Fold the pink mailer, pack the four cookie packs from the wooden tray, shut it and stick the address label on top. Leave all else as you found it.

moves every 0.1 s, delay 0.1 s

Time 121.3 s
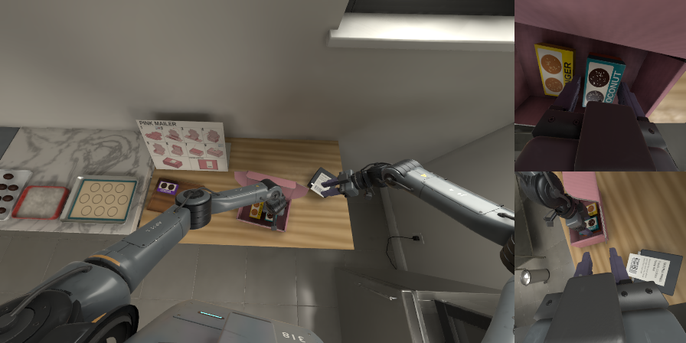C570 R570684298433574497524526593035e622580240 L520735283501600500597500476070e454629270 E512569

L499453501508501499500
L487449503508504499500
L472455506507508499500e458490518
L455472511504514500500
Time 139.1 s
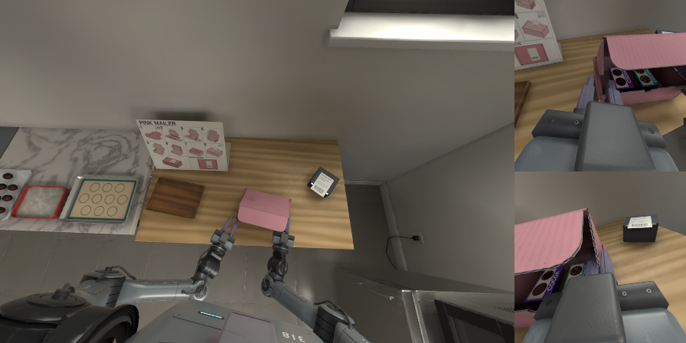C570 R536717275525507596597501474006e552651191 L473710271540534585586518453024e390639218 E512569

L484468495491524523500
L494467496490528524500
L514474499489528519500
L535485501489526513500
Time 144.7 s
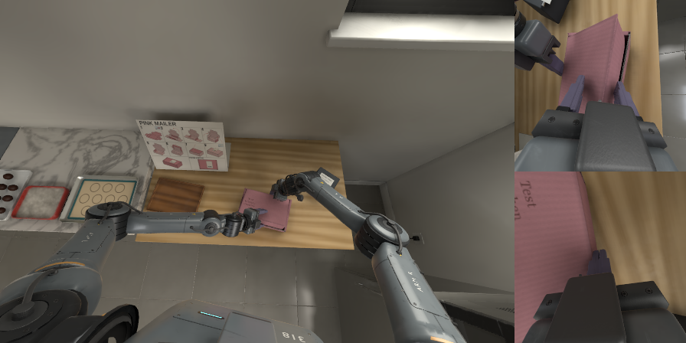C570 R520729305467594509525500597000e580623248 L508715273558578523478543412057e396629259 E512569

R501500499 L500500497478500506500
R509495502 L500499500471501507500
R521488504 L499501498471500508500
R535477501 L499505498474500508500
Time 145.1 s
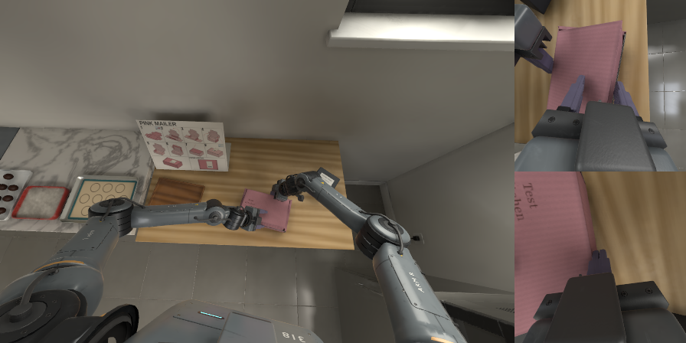C570 R523728306466594509524500597001e584622248 L508716272552585499476514404056e402628266 E512569

R543469495 L499509498479500506500
R547468492502500499500e549479484 L499511497487500504500e519500510
R545472491506501498529 L499512497493500502500
R540482491515503495500 L499512498
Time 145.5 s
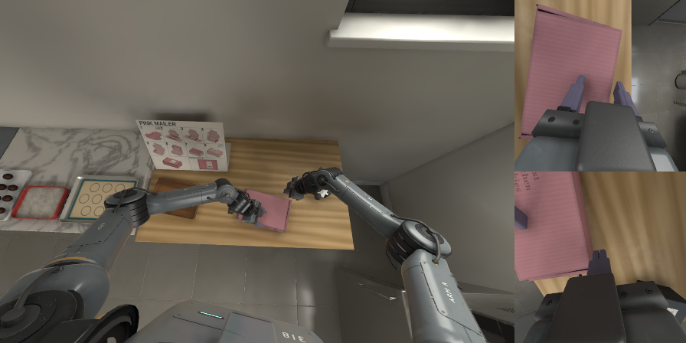C570 R542715304468594512525497597001e605614240 L507719271546586478476488404056e410628270 E512569

R534493490524505492500 L500511498
R525500490528505491500
R519504492528506491500e516513450 L499504498
R515505493527506492500e503522452 L499502498
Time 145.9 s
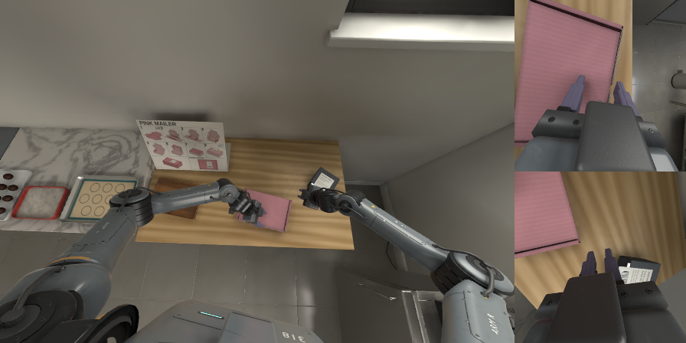C570 R556712300481587546528460587030e618615219 L508722271546586477476487404055e411629269 E512569

R514506492526505491500e494526456 L499498498
R515506493527506491500e484531461 L498491501500500501494
R515506492529507491500e473536465 L494480510504500502500
R517506492530507489500e464537474 L488472523508501505500
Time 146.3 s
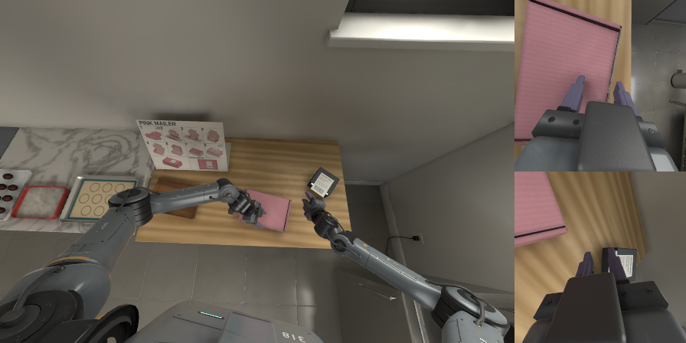C570 R562714297495564577528427562030e612627202 L507719272545586478476488404056e409627271 E512569

R518510495529506489500 L475474536509501511500
R518513499526505491500 L466479547509501515494
R516517507516503494500 L462482552509501517500
R512519512 L466484547508501516494
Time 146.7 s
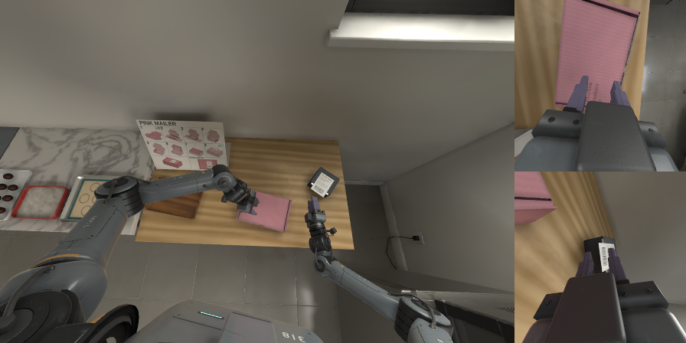C570 R570719295509530595520406527030e595640199 L495709289529595490476497403044e407618279 E512569

R508511510502501499500 L481491528505501510500
R502504502 L494498508502500504494
L499501498500500501500
L500500499500500500494
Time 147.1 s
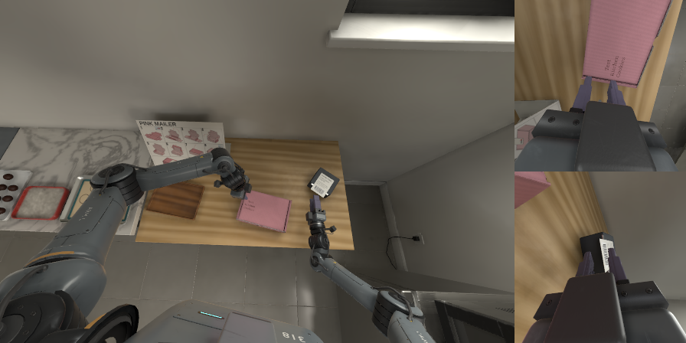C570 R573723298510526596519405524030e591642201 L487705299517598496476500403032e408615282 E512569

L500500501500500500500
L500501500500500500494
hold
L500500499500500500494
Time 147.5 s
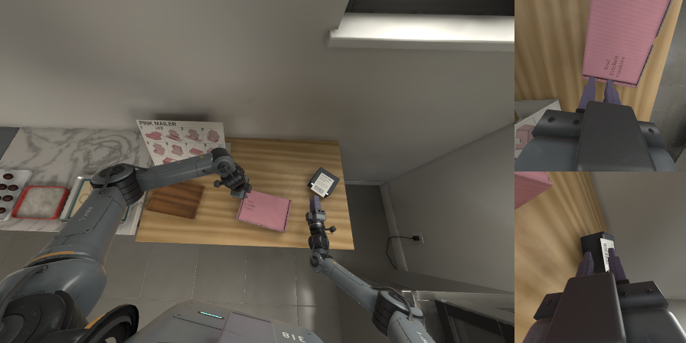C570 R573723298510526596519405524030e591642201 L487705299517598496476500403020e408615282 E512569

hold
L500500500500500500495
hold
L500500500500500500497
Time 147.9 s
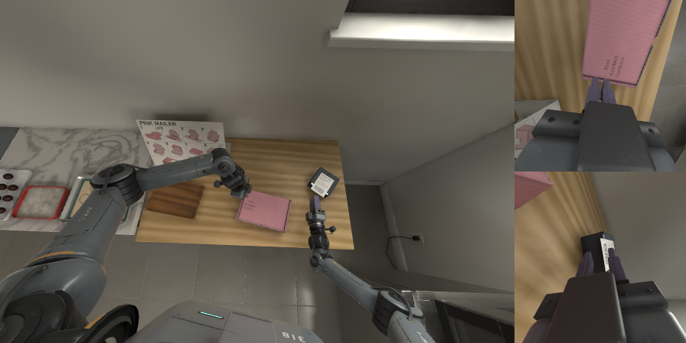C570 R573723298510527596519405524030e591642201 L487705299517598496476500403008e408615282 E512569

hold
hold
R504502505
R510504512
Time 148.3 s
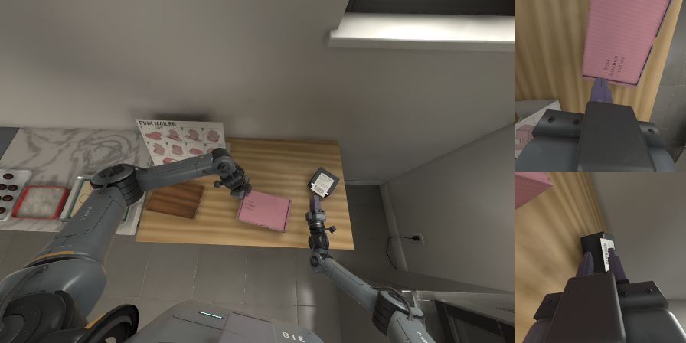C570 R573723298510527596519405524030e591642201 L487705299517598496476500403000e408615282 E512569

R512503516
R512501515
R510501513
R510501513500500500495
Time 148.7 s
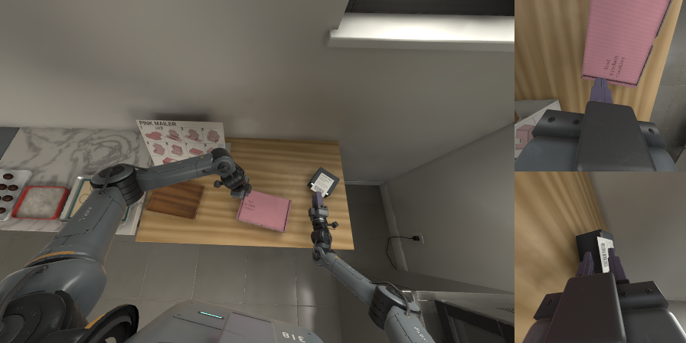C570 R578724305510526596519405524030e589642205 L487705299517598496476500403000e408615282 E512569

R507501510
R503500504
hold
hold
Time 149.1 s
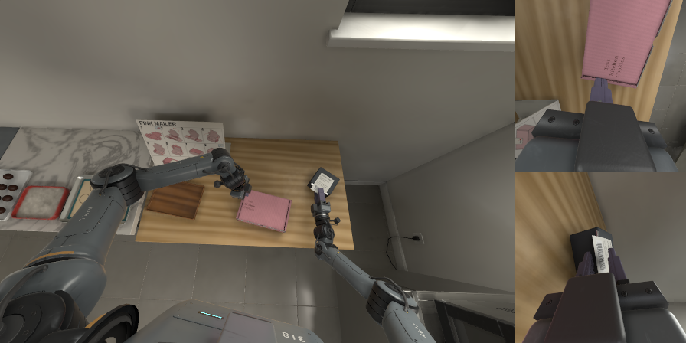C570 R580724308510526596519405524026e589642207 L487705299517598496476500403000e408615282 E512569

R500500500500500500495
hold
R500500500500500500495
hold
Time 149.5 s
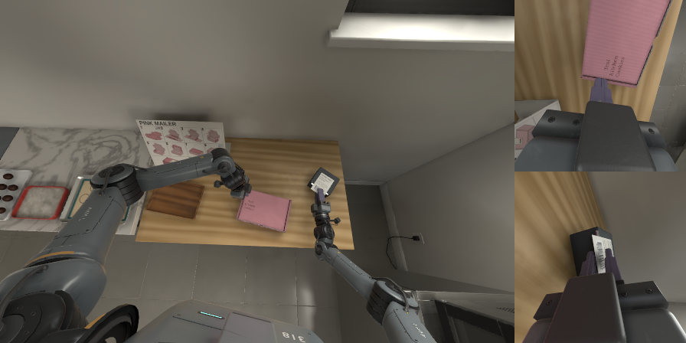C570 R580724308510526596519405524015e589642207 L487705299517598496476500403000e408615282 E512569

R500500500500500500495
hold
R500499501500500500497
hold
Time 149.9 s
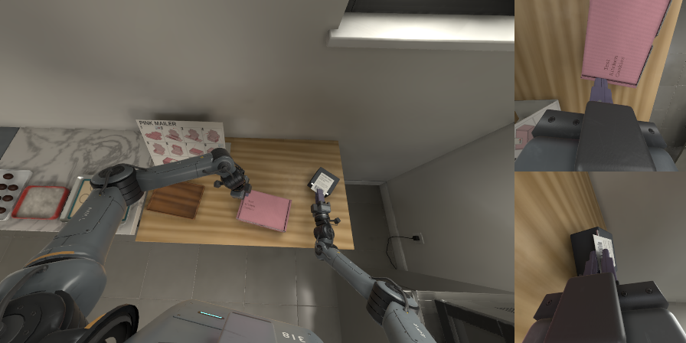C570 R580724308510526596519405524005e589642206 L487705299517598496476500403000e408615282 E512569

R501501501499500500497
hold
hold
hold
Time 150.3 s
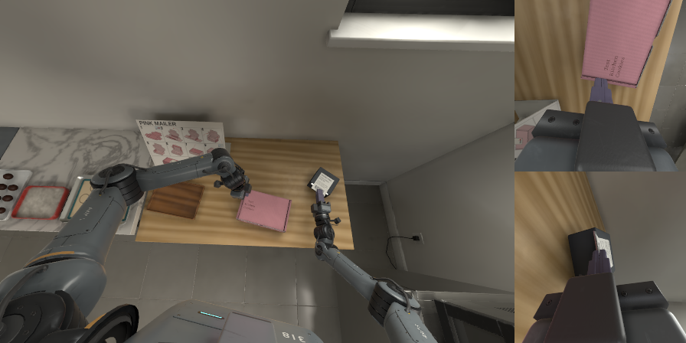C570 R580723308510525596518404523000e589642206 L487706299517598496476500403000e408615282 E512569

hold
hold
R500498500
R499487499
R495472495
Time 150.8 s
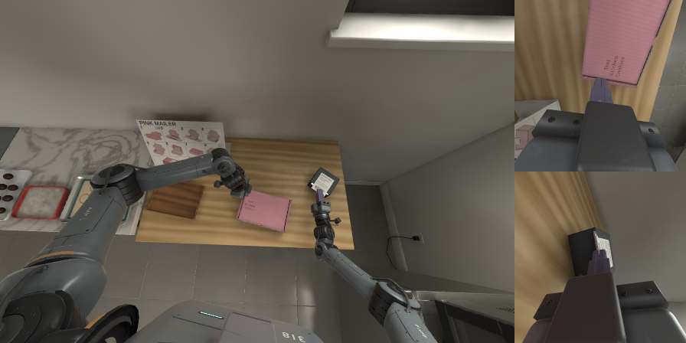C570 R580721308511526596518405524000e593640205 L487705299517598496476500403000e408615282 E512569

R491464490e534481490
R478467485500497500500
R462477480501493500500
R448490475500491501500
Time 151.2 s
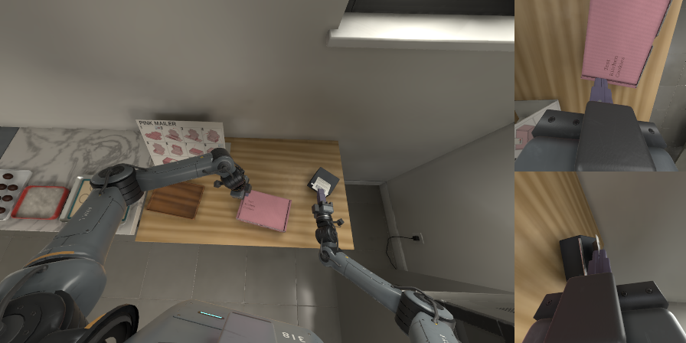C570 R573707303507527596517405525000e604634200 L488705299517598496476500403000e408615282 E512569

R441498474500490500500
R440501475501490500500
R439502474501489500500e484510498 L500500500
R440502473500489500500e484509500
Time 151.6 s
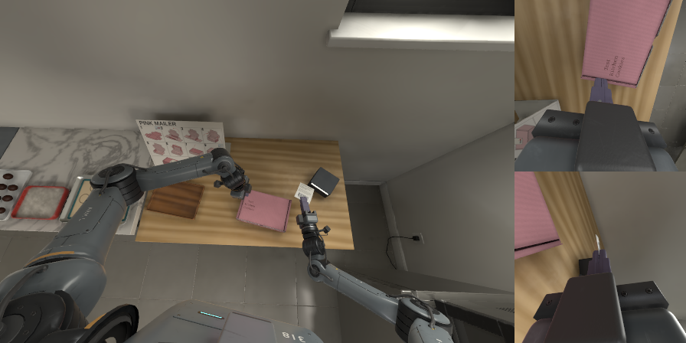C570 R547706292493527596514405528000e599638198 L487705299517598496476500403000e408615282 E512569

R440501474500489500500e482510498
R440501473500490501500e480511497
R441501473500490501500e479511498
R459501482500492500500
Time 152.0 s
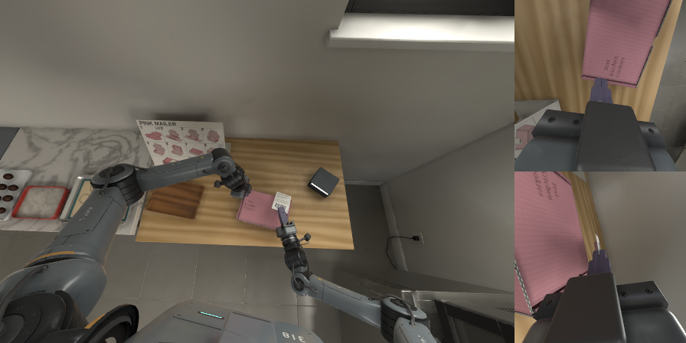C570 R524707281479527594510405529000e592642197 L488706299517598496476500403000e408615282 E512569

R484501493
hold
hold
R501505503 L519506496500500503500
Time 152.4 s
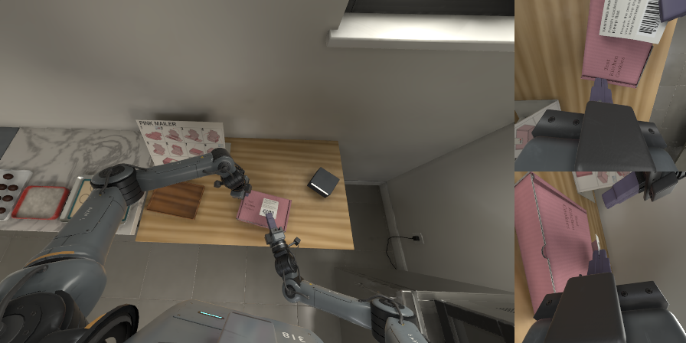C570 R513707276473527592508405530000e588644197 L488705299517598496476500403000e408615282 E512569

R501511504 L539512492501501506500
R502517499 L549513490502501507500
R499521492 L545513490502500508500
R497522490 L543513490502500508500
